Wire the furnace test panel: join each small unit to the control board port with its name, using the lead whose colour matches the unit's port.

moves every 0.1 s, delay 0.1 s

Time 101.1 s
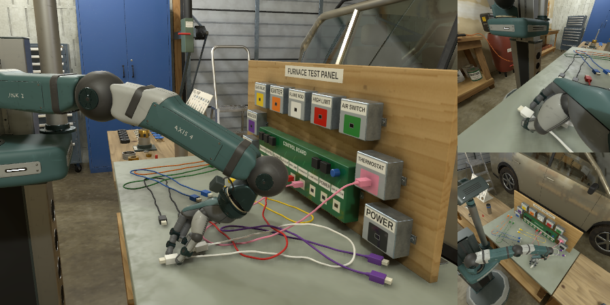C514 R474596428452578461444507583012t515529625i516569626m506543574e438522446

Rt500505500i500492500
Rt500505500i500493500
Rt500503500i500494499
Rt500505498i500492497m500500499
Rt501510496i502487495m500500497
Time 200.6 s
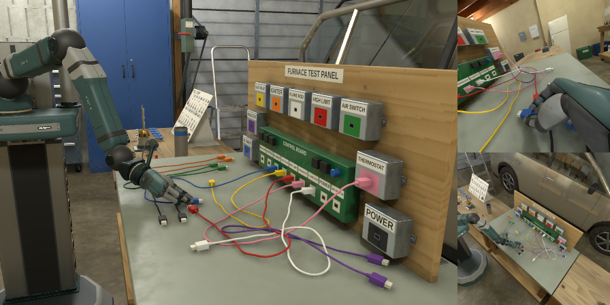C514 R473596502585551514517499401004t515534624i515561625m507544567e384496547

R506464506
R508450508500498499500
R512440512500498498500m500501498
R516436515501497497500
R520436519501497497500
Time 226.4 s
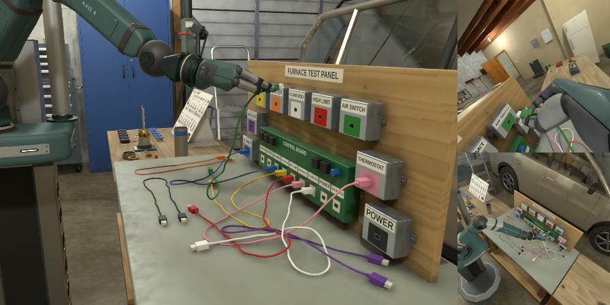C514 R519518451590532528529502404005t516532624i516559626m507545563e391459491

hold
hold
R502508500
R504517501
R509532502501499499500
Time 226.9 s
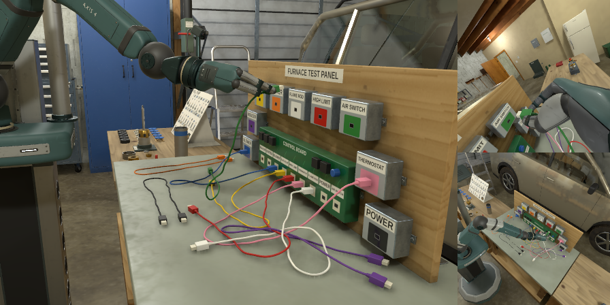C514 R519521452590532529530502405005t516532624i516559626m507545563e393460491

R512544503
R515555504501499499500
R516560505501499499500
R516563505501499499500
R516563504501499498500
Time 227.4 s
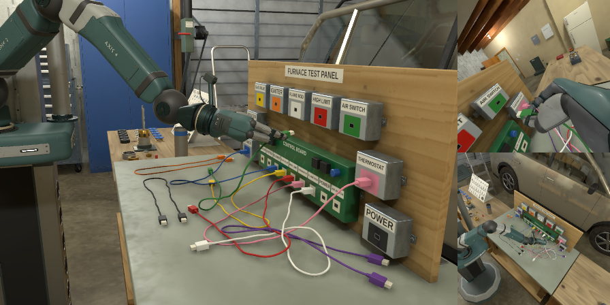C514 R527549454590530531532503405005t516532624i516559626m507545563e408477487

R517561504501499498500
R517559504501499499500t502518494
R518551504
R518541503501499499500
R520529502500499499500
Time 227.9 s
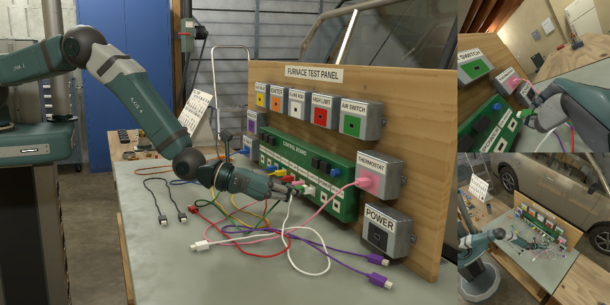C514 R537577457590527534534504406005t516532624i516559626m507545563e419503485

R521520502500499500500
R520514501500499500500
R517510501500499500500
R511507500
R506503500
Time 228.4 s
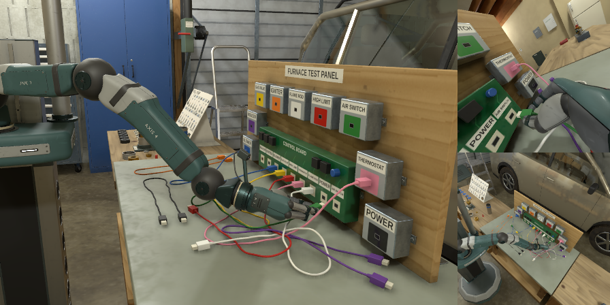C514 R547585458590527535536504407005t516532624i516559626m507545563e422518486

R503502500
R503500499
hold
R500500500
hold
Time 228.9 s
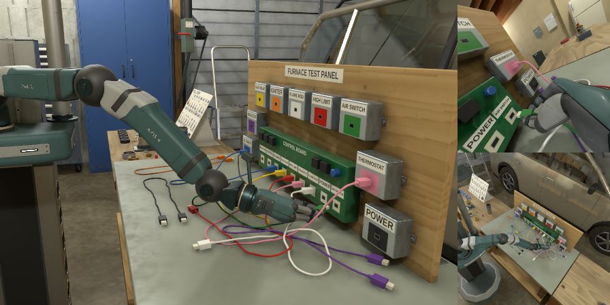C514 R548586458589527535536504407005t516532624i516559626m507545563e423520486

R500500500
hold
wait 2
R503500501501500500500
R506500502
R508500503502500501500
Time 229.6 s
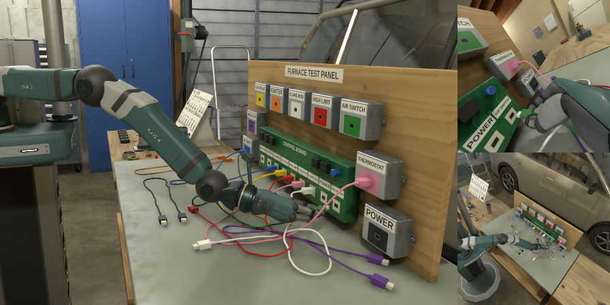C514 R549586458589527536536505407005t516532624i516559626m507545563e423522486

R509499503
R507500502
R505500501500500500500
R503500501
R503500501
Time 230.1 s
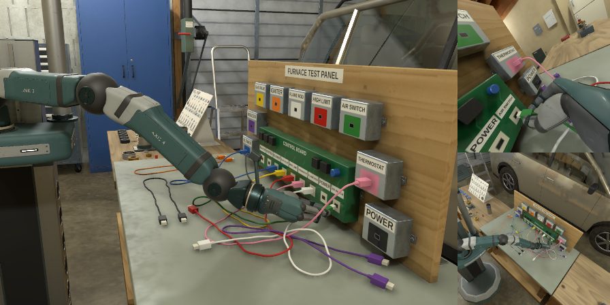C514 R552586459589527537536506407005t516532624i516559626m507545563e423525487

R503500501500500500500
R504499501
hold
hold
hold
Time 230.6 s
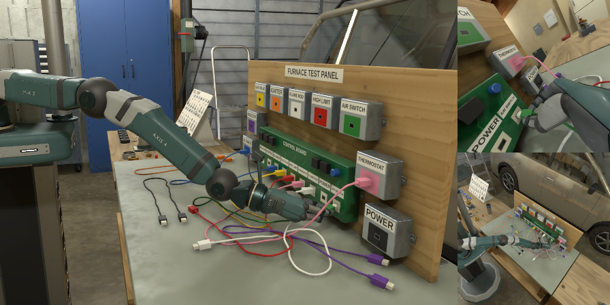C514 R553586459589527537537507407005t516532624i516559626m507545563e423527487

R502500500
R502499500
R502498501
R503497501
R503496501
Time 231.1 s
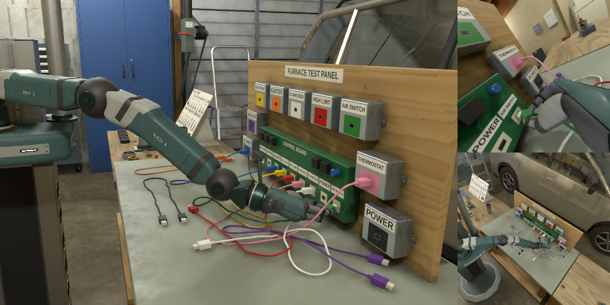C514 R554586460589527537537507407005t515532624i516559626m507545563e423527487

R503496501
R504498502500500500500t504518494
R505498503
R504499503
R502499504
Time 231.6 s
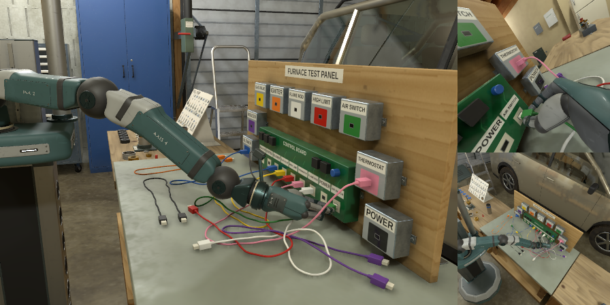C514 R554585460589527537537507407005t514532624i516559626m507545563e423527488

R501499504
R501499504500499500500
R501499505
R502499506
hold
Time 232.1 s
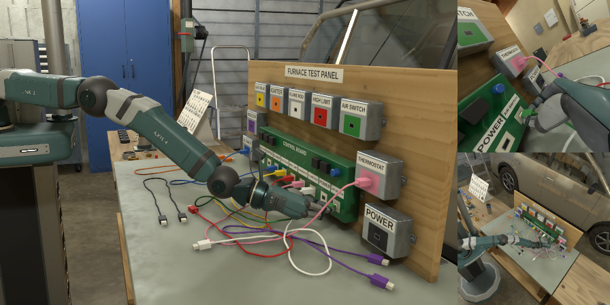C514 R554585461589527538537507407005t515532624i516559626m507545563e423526488

R503499506
hold
hold
R502498508t505522492i504477491
R501497510500499499500t507535483i507465481m500499501
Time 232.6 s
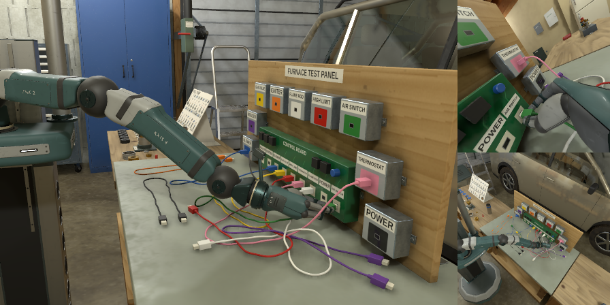C514 R554585461589527538537507407005t515532624i516559626m507545563e423526488

Rt508541477i509459474
Ri509458473
R503498510m500500499
R504499511t505541477i510457473
R505499512500498500500i510456473
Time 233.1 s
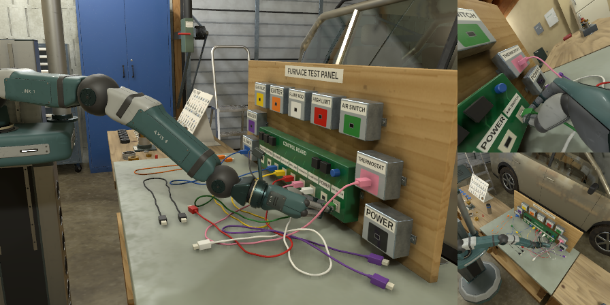C514 R554585461589527538538507408003t516535623i515561626m507545563e423526488

R506499512
R507499513
R507500513
R508500513
R509500513
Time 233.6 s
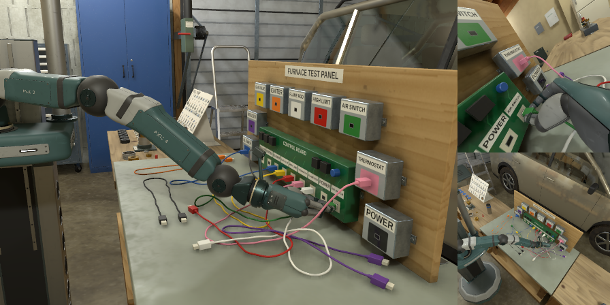C514 R554585462588527538538507408002t515537623i515563626m507545563e423527488

R510500514
R510500515500498500500
R509501514
R507502513
R508503512
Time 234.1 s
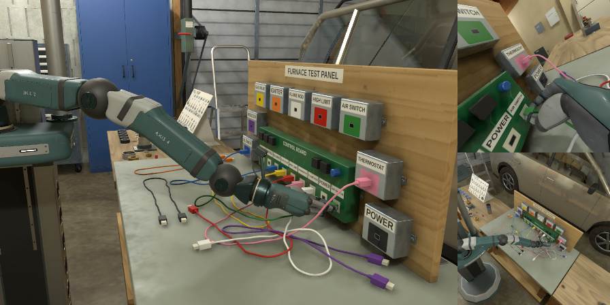C514 R556584463588527539538507408001t515538623i515564626m507545563e423528489

R509502510
R509501510
R509500511
R509499513
R509500515
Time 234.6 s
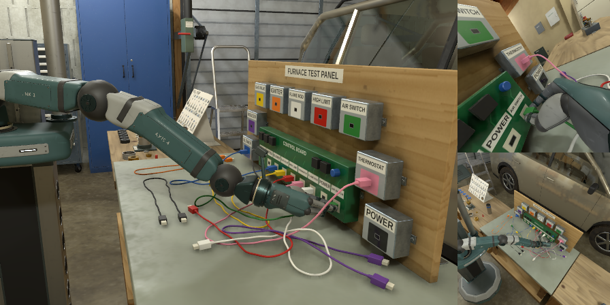C514 R556584463588527539538507408001t515538623i515564626m507545562e423529489

R509501515
R509502514
R507502511
R504501508
R501500504500500500500
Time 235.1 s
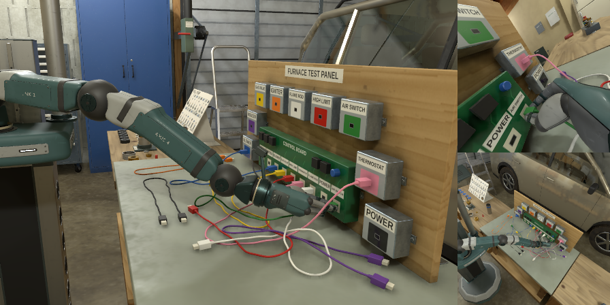C514 R556584463588527539538507408001t515539622i515565626m507545562e423528489

R499500503
R500500503
R500500503
hold
R500500503
Rt506536480i510455475
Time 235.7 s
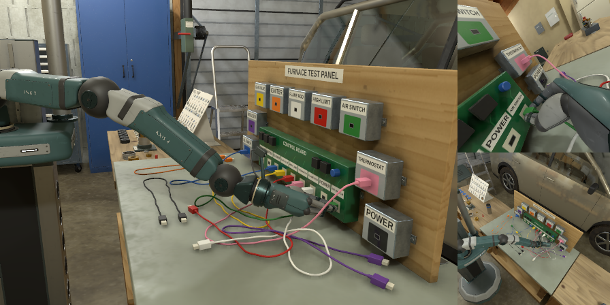C514 R555584463588527538538507408001t515538623i515564626m507545562e423527489

Rt504526487i508462482m500500502
R499499502t501505498i503484495m500499504
R497496502500500500500t500490501i500502499m500499509
R493492501t500488501i500505499m500499506
R485485502t500488501i500505499m500500505
R479481502i500504500m500500502
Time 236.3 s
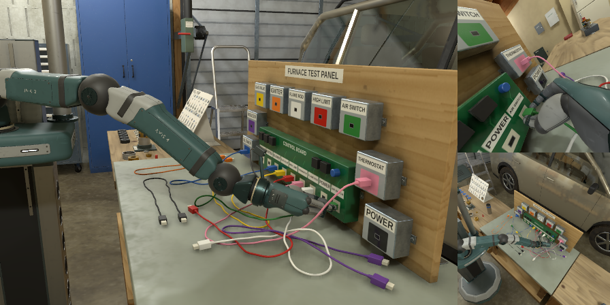C514 R554582462588527538538506408012t515528624i515567625m507543570e423520488

R478482502500501500500t500497500i500503500m500500502
R481486501i500501500m499500502
R489492501m499500502
Rm500500502
hold
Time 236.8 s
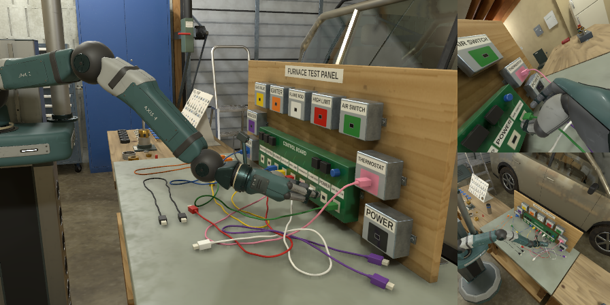C514 R545575463589527537537506407018t515524624i515570625m506543573e421506488

hold
R493500498
R484500495500501500500
R471499491500502500500
R459499488500503500500
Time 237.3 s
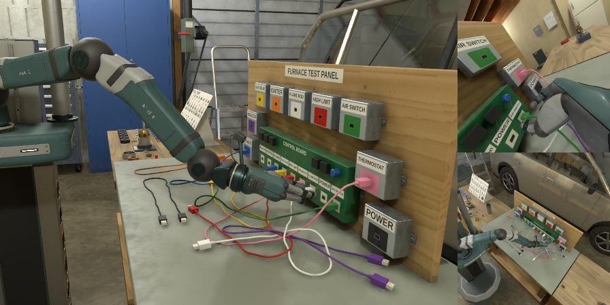C514 R542576462589527537536506407018t515524624i515570625m507543574e420504488

R449500485500504500500
R444500483501505500500
R445500486504505504500
R449500492509506508500
R456500501517506516500
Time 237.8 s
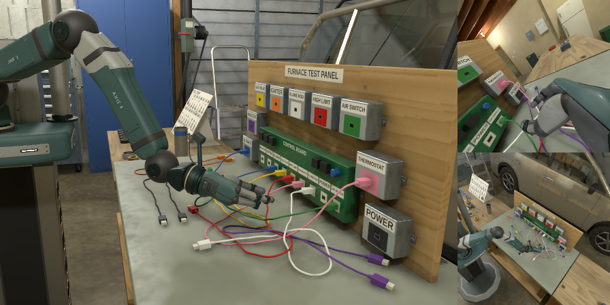C514 R514576454591529529527511404018t515524624i515570625m507543574e411485483

R462500510524507524500
R468500518530510531500
R472500523533513536500
R474500525531516539500
R475500525527518541500
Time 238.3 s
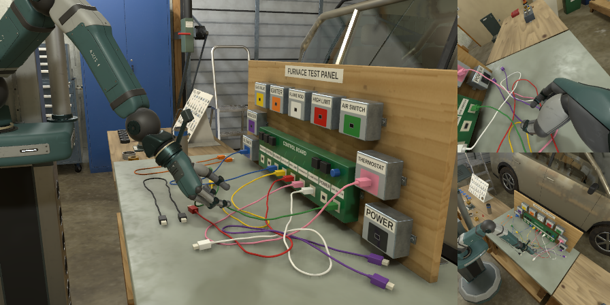C514 R495577461576556534492560420018t515524624i515570625m507543574e399467489

R475500526524519543500
R476500526519520545500
R477501526514520546500
R477503525510519547500
R479507522505516544500
